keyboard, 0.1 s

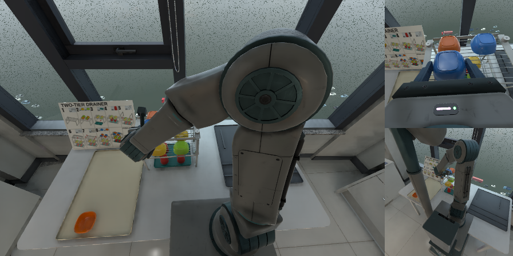R -177 460 411, -10 56 82, 99 1 11, 81. Base. Camera 791, 0 75 66, 100 0 0

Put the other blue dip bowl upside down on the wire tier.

> a1 f7 w1 k1 x2
